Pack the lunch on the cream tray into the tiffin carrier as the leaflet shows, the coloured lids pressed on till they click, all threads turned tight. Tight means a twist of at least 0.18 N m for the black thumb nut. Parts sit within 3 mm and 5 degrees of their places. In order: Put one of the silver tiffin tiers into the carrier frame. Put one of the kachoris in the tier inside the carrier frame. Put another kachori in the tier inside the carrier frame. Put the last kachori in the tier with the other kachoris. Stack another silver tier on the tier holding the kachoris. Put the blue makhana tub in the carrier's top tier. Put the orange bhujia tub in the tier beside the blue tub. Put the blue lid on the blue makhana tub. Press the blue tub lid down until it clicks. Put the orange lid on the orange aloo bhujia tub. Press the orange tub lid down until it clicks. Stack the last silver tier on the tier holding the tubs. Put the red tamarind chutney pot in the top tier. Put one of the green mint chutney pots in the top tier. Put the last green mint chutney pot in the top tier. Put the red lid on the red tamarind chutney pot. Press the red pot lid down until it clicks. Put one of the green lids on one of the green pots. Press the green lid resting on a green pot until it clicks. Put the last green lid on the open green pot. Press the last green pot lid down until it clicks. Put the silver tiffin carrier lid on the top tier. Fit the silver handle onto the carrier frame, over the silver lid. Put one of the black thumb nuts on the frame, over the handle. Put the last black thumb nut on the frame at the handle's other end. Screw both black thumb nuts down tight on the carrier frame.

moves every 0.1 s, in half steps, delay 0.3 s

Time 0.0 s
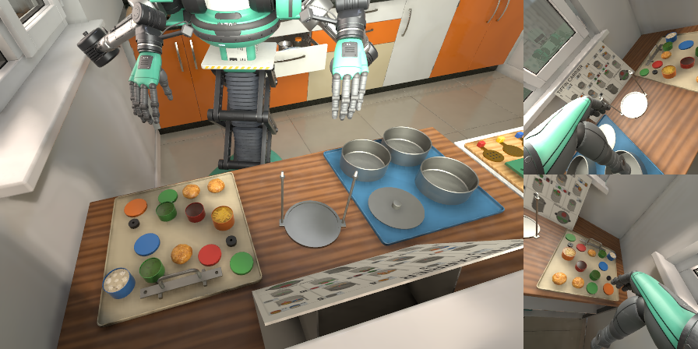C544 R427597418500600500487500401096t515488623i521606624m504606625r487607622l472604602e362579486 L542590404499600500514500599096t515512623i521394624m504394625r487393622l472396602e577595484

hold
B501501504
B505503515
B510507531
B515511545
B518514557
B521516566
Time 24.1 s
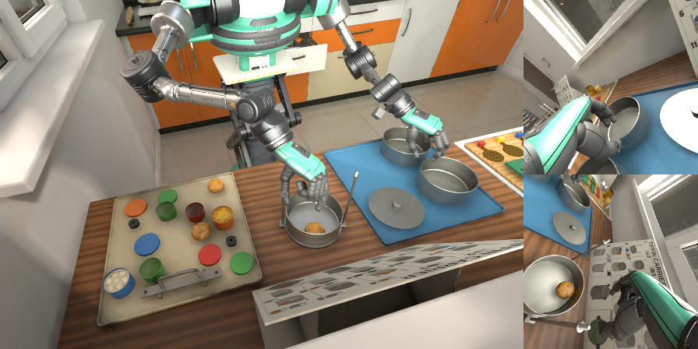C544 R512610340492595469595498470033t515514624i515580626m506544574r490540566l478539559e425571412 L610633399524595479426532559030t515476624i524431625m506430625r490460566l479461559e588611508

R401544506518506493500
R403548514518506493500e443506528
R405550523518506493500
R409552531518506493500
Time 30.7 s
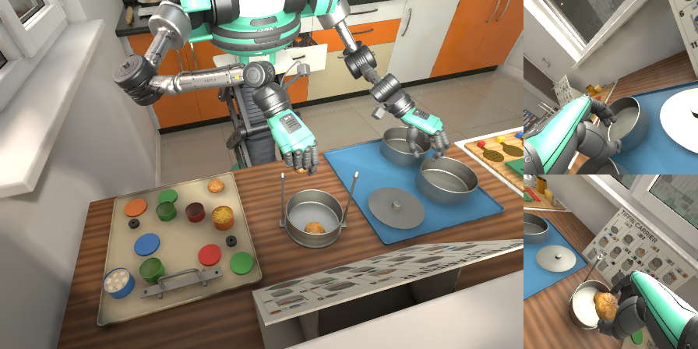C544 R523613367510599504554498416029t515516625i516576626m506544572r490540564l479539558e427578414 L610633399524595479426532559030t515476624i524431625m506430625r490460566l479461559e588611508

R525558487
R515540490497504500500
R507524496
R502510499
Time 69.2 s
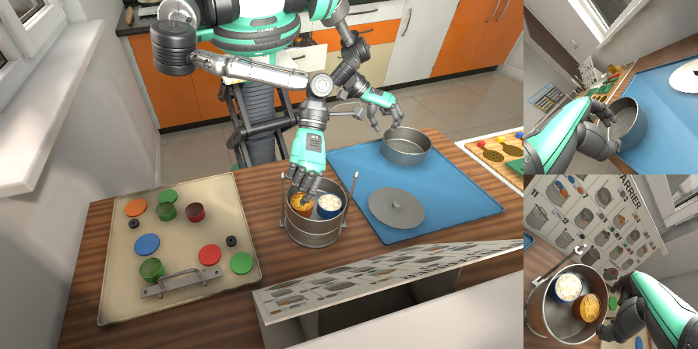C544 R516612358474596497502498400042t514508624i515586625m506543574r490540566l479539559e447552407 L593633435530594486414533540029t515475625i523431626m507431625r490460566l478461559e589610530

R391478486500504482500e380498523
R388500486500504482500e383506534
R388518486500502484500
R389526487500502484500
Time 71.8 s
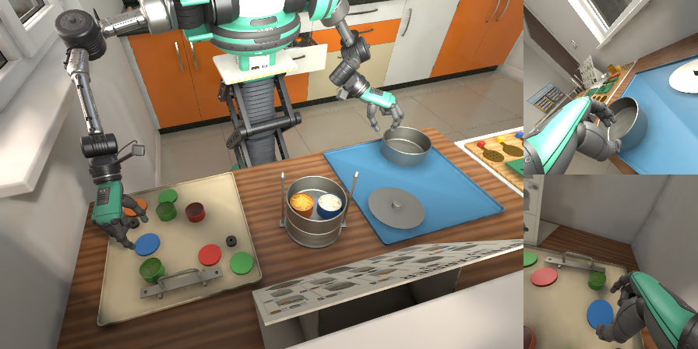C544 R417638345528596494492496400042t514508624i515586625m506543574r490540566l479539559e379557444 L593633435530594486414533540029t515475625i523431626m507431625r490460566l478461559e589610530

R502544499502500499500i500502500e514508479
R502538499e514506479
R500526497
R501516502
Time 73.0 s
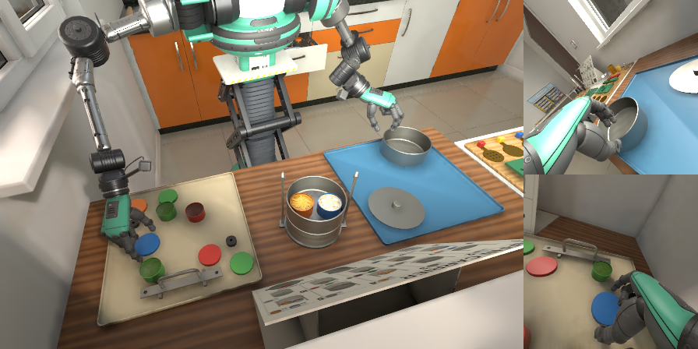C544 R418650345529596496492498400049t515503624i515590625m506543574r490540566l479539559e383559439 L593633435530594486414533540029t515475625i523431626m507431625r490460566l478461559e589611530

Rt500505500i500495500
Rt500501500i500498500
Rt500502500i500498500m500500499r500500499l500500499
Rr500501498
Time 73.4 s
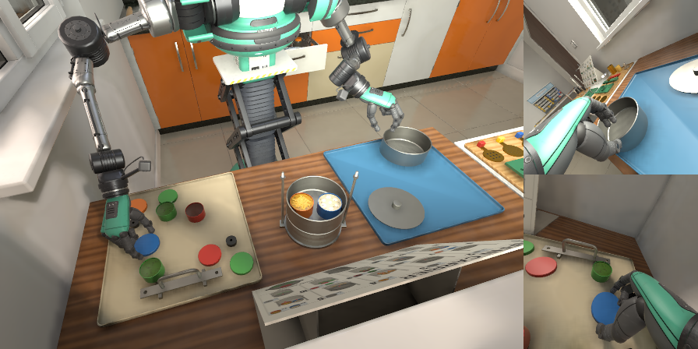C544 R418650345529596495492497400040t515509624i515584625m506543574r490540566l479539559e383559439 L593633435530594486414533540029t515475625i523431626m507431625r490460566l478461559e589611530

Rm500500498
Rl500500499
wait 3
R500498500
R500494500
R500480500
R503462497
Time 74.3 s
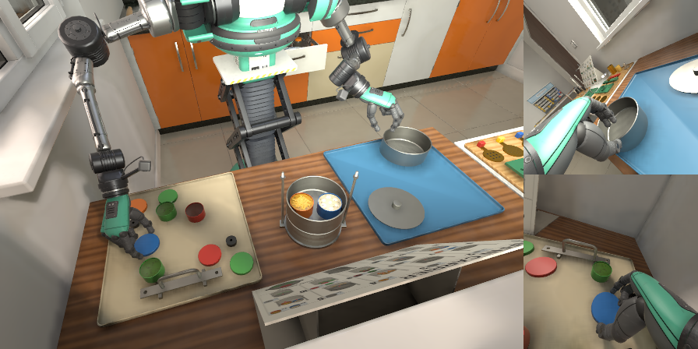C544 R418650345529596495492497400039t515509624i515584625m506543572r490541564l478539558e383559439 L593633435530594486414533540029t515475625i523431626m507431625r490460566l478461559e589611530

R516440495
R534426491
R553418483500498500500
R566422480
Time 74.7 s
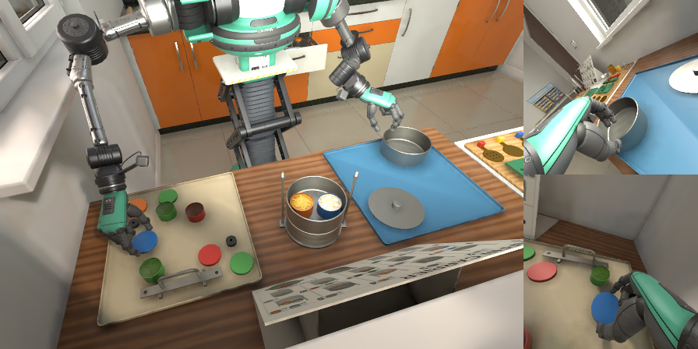C544 R419642344529596495492497400039t515509624i515584625m506543572r490541564l478539558e381557441 L593633435530594486414533540029t515475625i523431626m507431625r490460566l478461559e589611530

R578426478
R583432479
R589436482
R590440484
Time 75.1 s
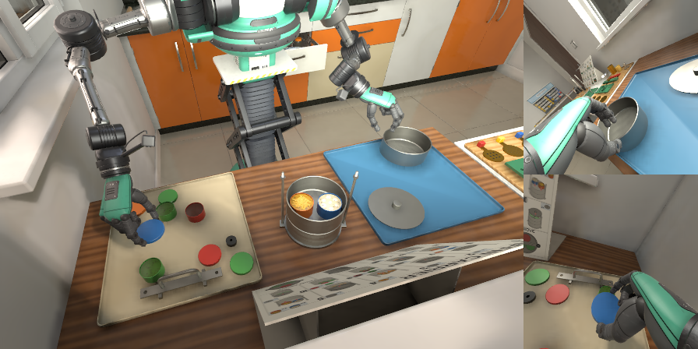C544 R432626340529596495492497400039t515509624i515584625m506543572r490541564l478539558e382555439 L593633435530594486414533540029t515475625i523431626m507431625r490460566l478461559e589611530

R592444487e534486459
R595448490
R597452493
R600458496500498500500
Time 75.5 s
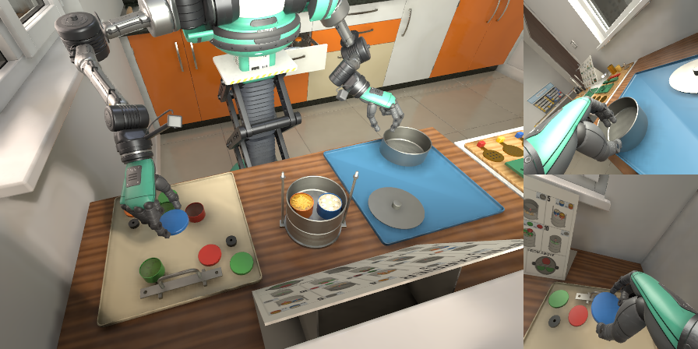C544 R451613337529596496492498400039t515509624i515584625m506543572r490541564l478539558e388554431 L593633435530594486414533540029t515475625i523431626m507431625r490460566l478461559e589610530

R601460500
R603464506e554486459
R604472511e558484460
R605478515e561488463
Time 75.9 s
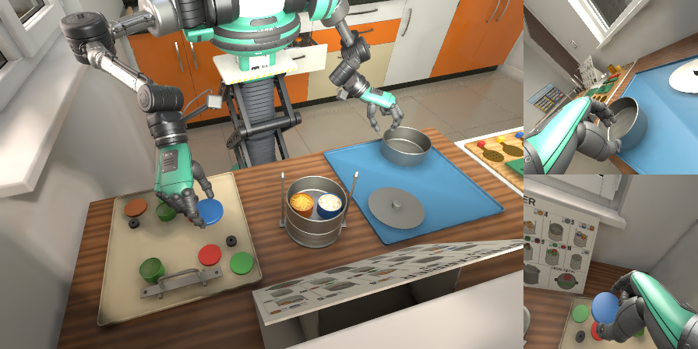C544 R472604336529596496493498400039t515509624i515584625m506543572r490541564l478539558e398552422 L593633435530594486414533540029t515475625i523431626m507431625r490460566l478461559e589610530

R605484521e563492467
R604492526e566496470 L500500500
R603502532e564502474
R602514536e566504477
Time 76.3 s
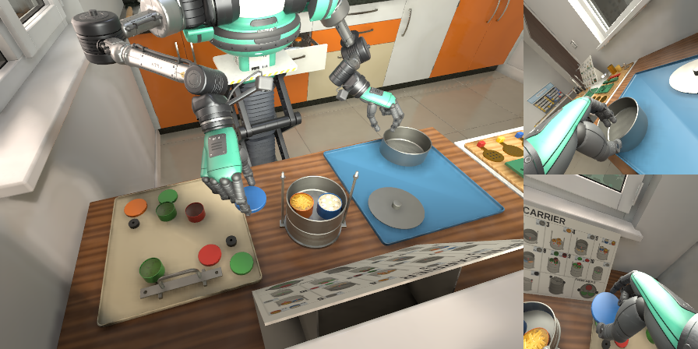C544 R495599339529596496493498400039t515509624i515584625m506543572r490541564l478539558e411549414 L593633435530594486414533540029t515475625i523431626m507431625r490460566l478461559e589610530

R597530540500498500500e564508481
R591536542e563512485
R579550544e558520489
R570556538e558524492
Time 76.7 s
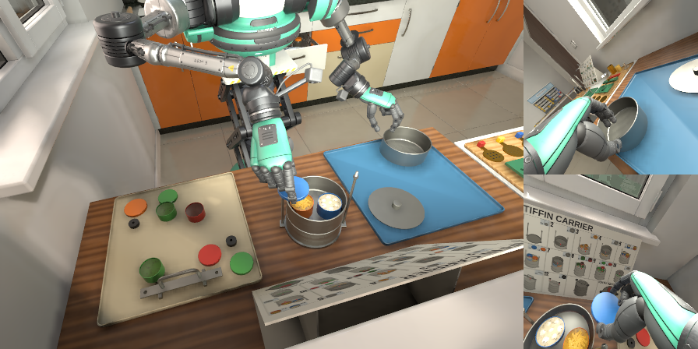C544 R516602347529596496494498400039t515509624i515584625m506543572r490541564l478539558e426550409 L593633435530594486414533540029t515475625i523431626m507431625r490460566l478461559e589610530

R555558533e546526496
R540552527e537524498
R525540518
R517526512
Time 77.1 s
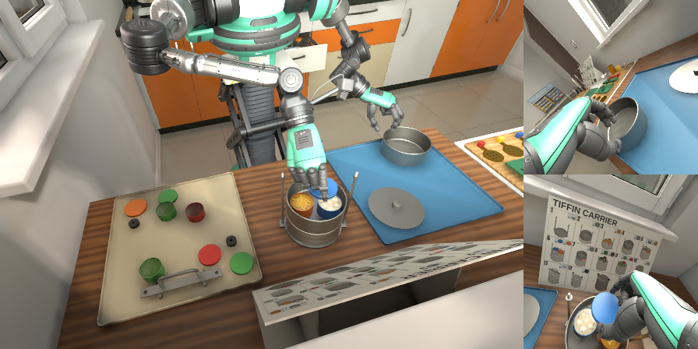C544 R531613355529596496494498400039t515509624i515584625m506543572r490541564l478539558e438555408 L593633435530594486414533540029t515475625i523431626m507431625r490460566l478461559e589610530

R508514506
hold
hold
hold
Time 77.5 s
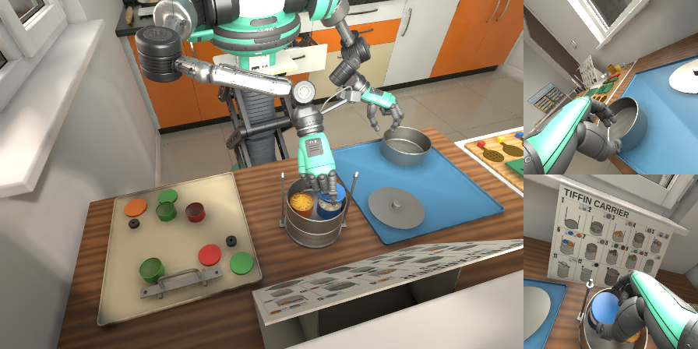C544 R535619358529596496494498400039t515509624i515584625m506543572r490541564l478539558e442558408 L593633435530594486414533540029t515475625i523431626m507431625r490460566l478461559e589610530

R497510500502500499500
R497522500
R497528500
R498526501
R498520501
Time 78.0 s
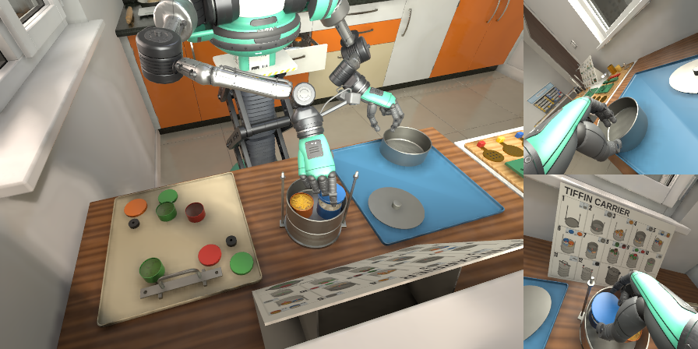C544 R535622358530595497494498400039t515509624i515584625m506543572r490541564l478539558e441559408 L593633435530594486414533540029t515475625i523431626m507431625r490460566l478461559e589610530

R500516500
R500508500
hold
hold
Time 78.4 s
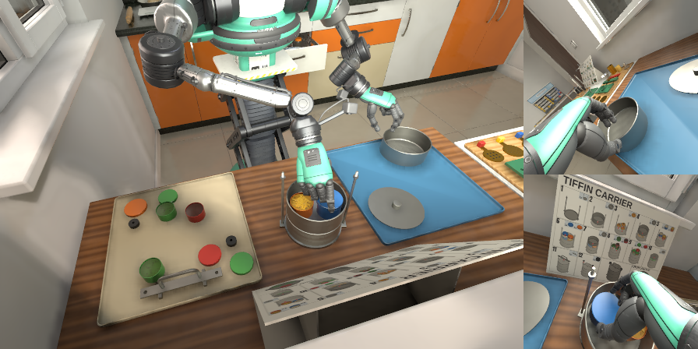C544 R535627358530595497494498400039t515509624i515584625m506543572r490541564l478539558e442561408 L593633435530594486414533540029t515475625i523431626m507431625r490460566l478461559e589610530

R500500500t500501500i500499500
Rt500499500i500499500
Ri500501500
Rt500498500i500502500
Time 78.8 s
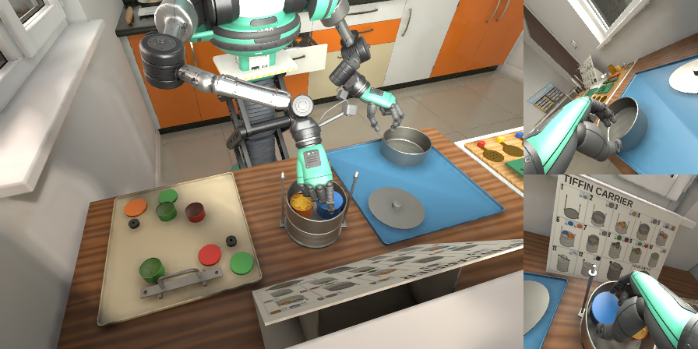C544 R535627358530595497494498400039t515509624i515584625m506543572r490541564l478539558e442562408 L593633435530594486414533540029t515475625i523431626m507431625r490460566l478461559e589610530

Rt500498500i500503500
hold
Rm500500501r500500501l500500501
Rm500500502
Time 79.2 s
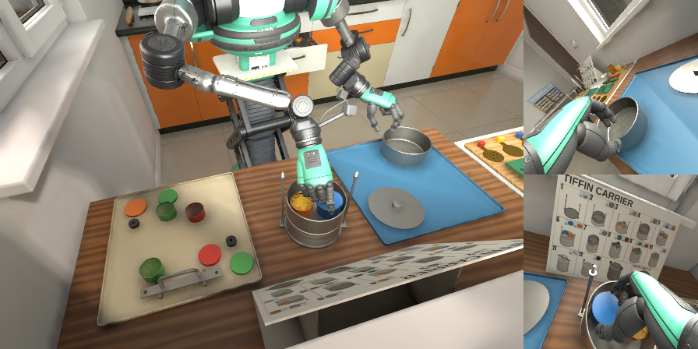C544 R535627358530595497494498400042t515508624i515586625m506543572r490541564l478539558e442562408 L593633435530594486414533540029t515475625i523431626m507431625r490460566l478461559e589610530

R500496500r500500502l501500501
R500490500l501500501
R500488500
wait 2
Rr500499500
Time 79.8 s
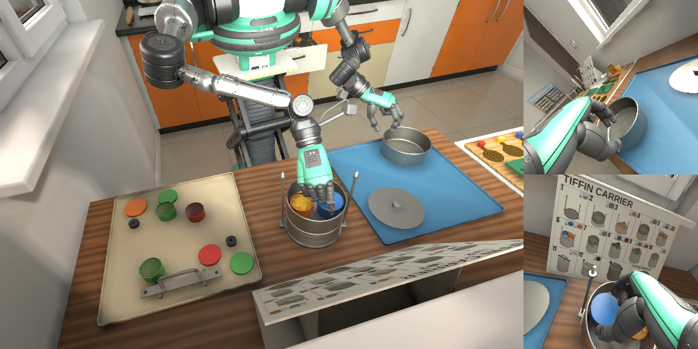C544 R535626358530595497494498400044t515506624i515587625m506543574r490541566l479539559e442561408 L593633435530594486414533540029t515475625i523431626m507431625r490460566l478461559e589610530

hold
Rt500506500i500494500
Rt500512500i500488500
Rt500512500i500488500
Rt500510500i500488500
Rt500508500i500495500
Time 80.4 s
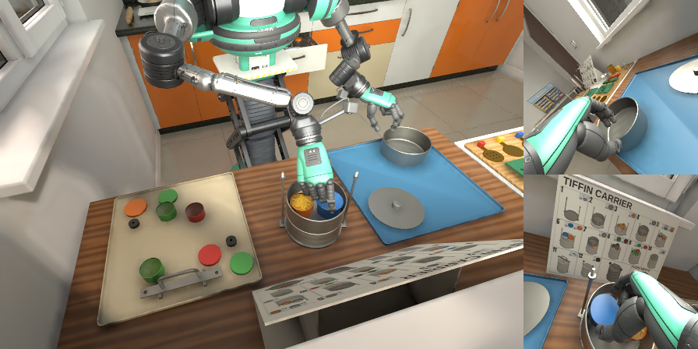C544 R535626358530595497494498400037t515511624i515582625m506543574r490540566l479539559e442561408 L593633435530594486414533540029t515475625i523431626m507431625r490460566l478461559e589610530

Rt500501500i500496500
Rt500502500i500498500m500500501
Rt500499500i500497500
Rt500501500m500500499r500500499l500500499
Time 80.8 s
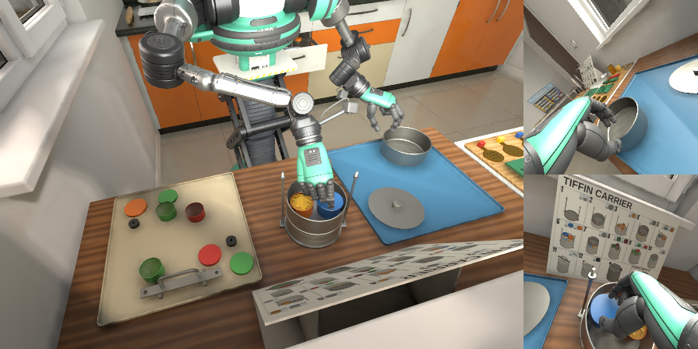C544 R535626358530595497494498400022t515521624i515572625m506543574r490540566l479539559e442561408 L593633435530594486414533540029t515475625i523431626m507431625r490460566l478461559e589610530

Rt500499500i500499500m500501500r500501500l501500500
R500504500t500502500i500498500m500500499r500500499l500500499
R500510500i500501500m500500501r500500501l500500501
R500516500i500498500m499500500r500500499l500501500
R502522499t500502500i500501500m500500501r500500501l500500501e506504501
R502528499t500502500e508504501
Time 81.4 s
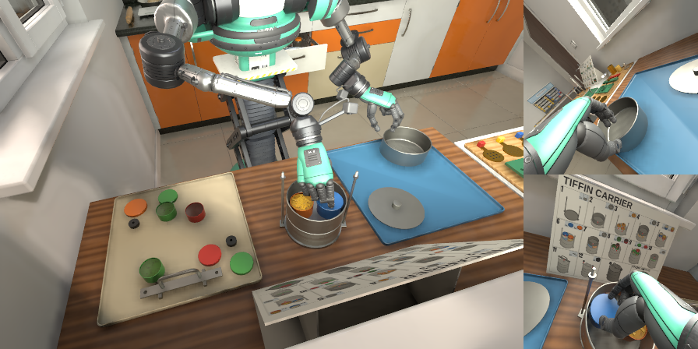C544 R535626358530595497494498400020t515521624i515570625m506543573r490540565l479539559e442561408 L593633435530594486414533540029t515475625i523431626m507431625r490460566l478461559e589610530

R503534500
R503538500501498502500t500503500
Rt500502500i500498500m500500499r500500499l501500499
R502538499m500500498r500500498
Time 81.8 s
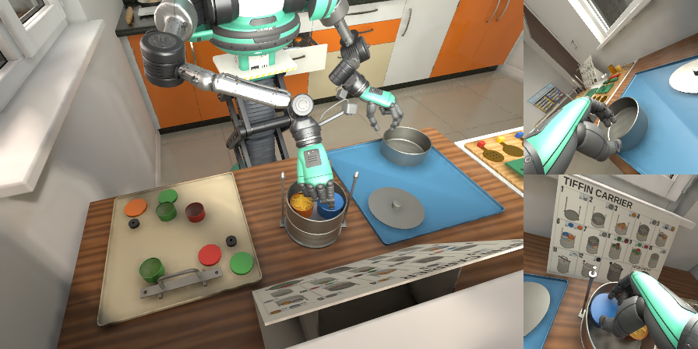C544 R535626358531595496494498400020t515522624i515570625m506543574r490540566l478539560e443561408 L592632435530594485415533540029t515475625i523431626m507431625r490460566l478461559e589610530

Rl501500498
Rm500500498r500501498
R501526502
R501508502
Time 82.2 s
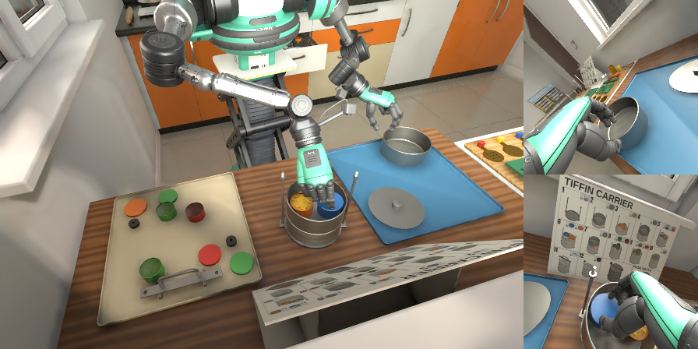C544 R535626358531595496495498400020t515521624i515569625m506543572r490540565l479539558e442561408 L592633435530594485415533540029t515475625i523431626m507431625r490460566l478461559e588610530

R501476502500502503500
R500434500500504503500
R486400501499506506500i500501500m500500502r500500502l500500502e485450497
R465396508500506510500e477442498
R444410510502508512500m500500502e463448502
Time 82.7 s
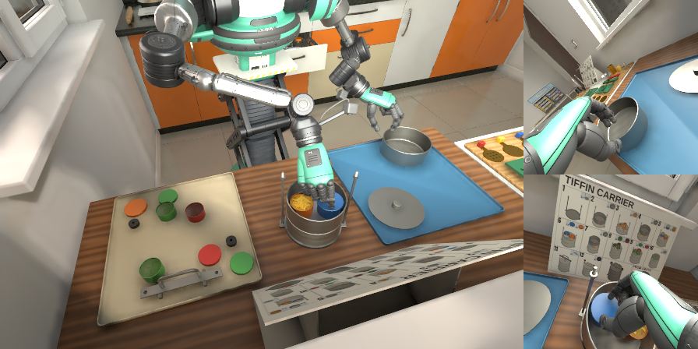C544 R535623358529596497494498400018t515523624i515569625m506543571r490541564l479539558e442559408 L593633434530594486414533540029t515475625i523431626m507431625r490460566l478461559e589610530

R422430512501512514500i500501500m500501502e448460506
R405452513501512514500e436470511
R395474514503512516500r500499500e427478515
R391490515504512515500
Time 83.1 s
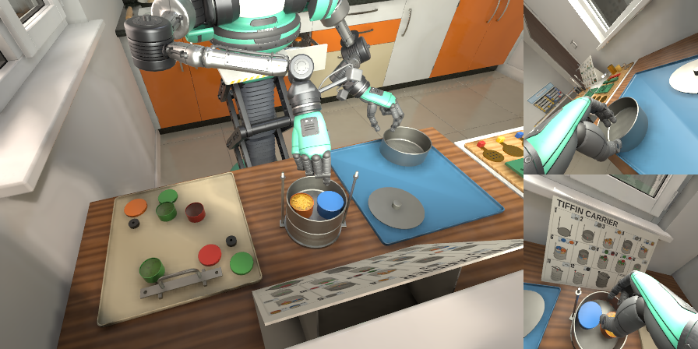C544 R526603359523597496489498401018t515523624i515570625m507543573r490541566l479539560e434548408 L593633435530594486414533540029t515475625i523431626m507431625r490460566l478461559e589610530

R391502515504512515500
R391510515504512515500
R391516515504512515500
R391522515503510513500e428504535
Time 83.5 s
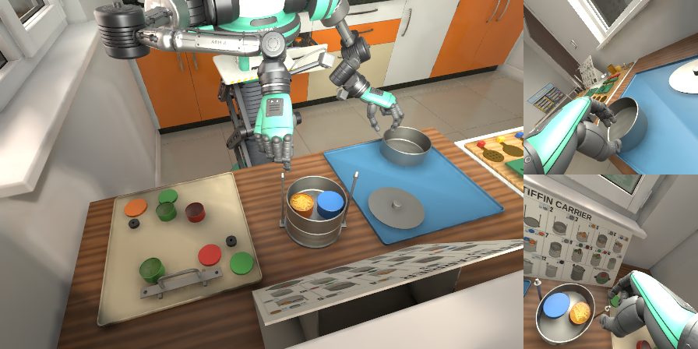C544 R504598362513599495480498402019t515523624i515571625m507544574r490540566l479539560e419545412 L593633435530594486414533540029t515475625i523431626m507431625r490460566l478461559e589610530

R392528513504510512500e435502537
R393532515504510512500
R395532514504510512500
R396536515504510512500
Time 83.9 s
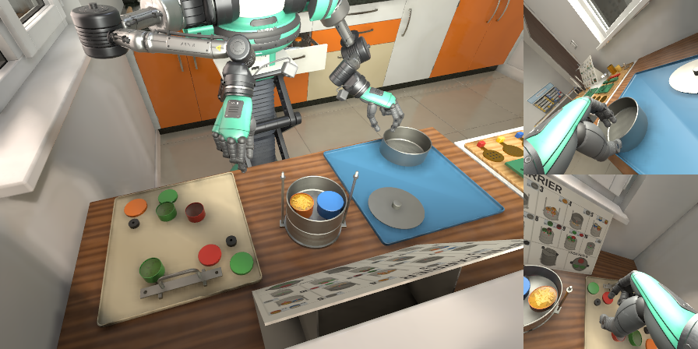C544 R481602365503600496473497404019t515523624i515571625m507544574r490540566l479539560e404546419 L593633435530594486414533540029t515475625i523431626m507431625r490460566l478461559e589610530

R398538514504510512500
R399540513504510512500
R401544511504510512500
R402546513504510512500
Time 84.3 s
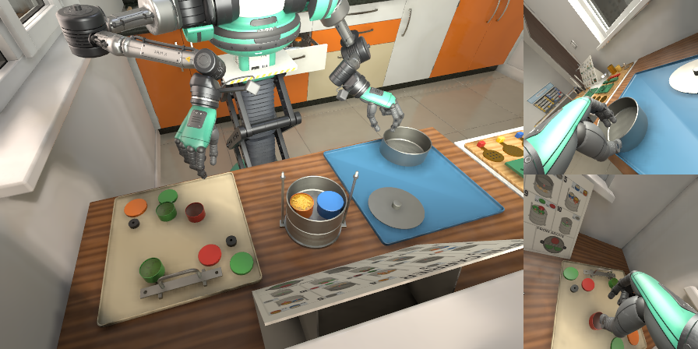C544 R459609368495600500466498406019t515523624i515571625m507544574r490540566l479539560e391550429 L593633435530594486414533540029t515475625i523431626m507431625r490460566l478461559e589610530

R402546513504510512500
R402548513504510512500
R402552513504510512500
R406552512506510511500
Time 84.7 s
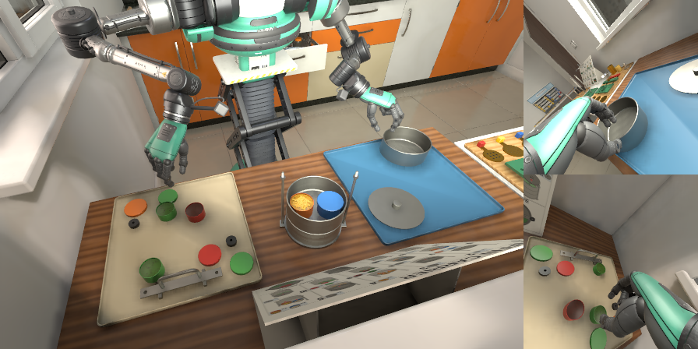C544 R437618370487599503459498409019t515523624i515571625m507544574r490540566l479539560e382553439 L593633435530594486414533540029t515475625i523431626m507431625r490460566l478461559e589610530

R411552511506510511500
R419550512505510509500
R431544510504508507500
R448534506502506506500
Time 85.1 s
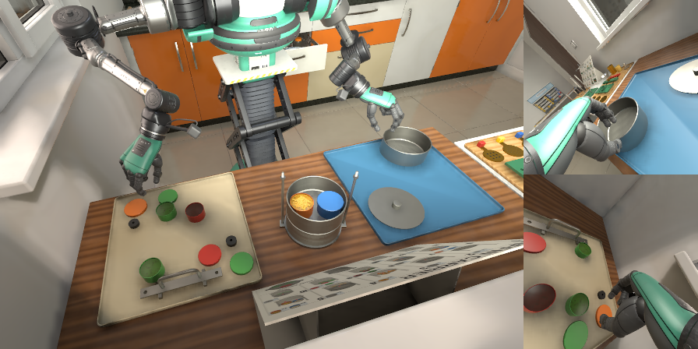C544 R416629373480598509453498412019t515523624i515571625m507544574r490540566l479539560e378554446 L593633435530594486414533540029t515475625i523431626m507431625r490460566l478461559e589610530

R464524503502504506500
R480514504
R493506501
R498500501500502500500
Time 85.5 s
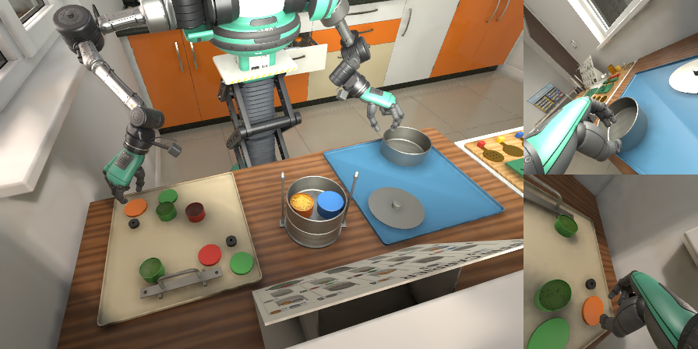C544 R403638375475596512448498414019t515523624i515571625m507544574r490540566l479539560e377555449 L593633435530594486414533540029t515475625i523431626m507431625r490460566l478461559e589610530

hold
hold
R502504499t500494500i500506500
R502510499t500488500i500511500
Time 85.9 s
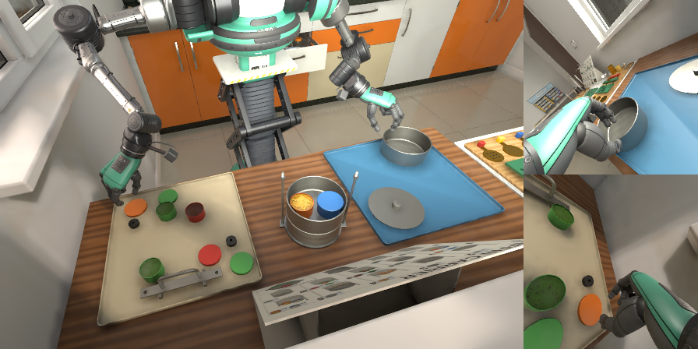C544 R401639375474596513447498415019t515523624i515571625m507544574r490540566l479539560e377555449 L593633435530594486414533540029t515475625i523431626m507431625r490460566l478461559e589610530

R500512500t500483500i500516500
R500510500t500483500i500516500
R501510502
R501510502i500505500
